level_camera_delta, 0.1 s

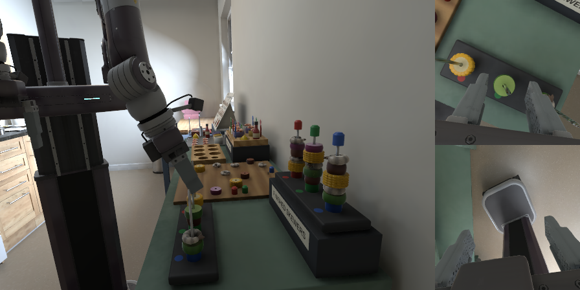R -424 87 451, 0 100 0, -94 0 -34, 94. L -63 180 458, 38 91 14, 34 0 -94, 49. Base. Camera 317, -1 23 97, 100 4 0

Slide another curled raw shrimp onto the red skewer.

R500500500500500500500 L503448510501499500500 B500500500
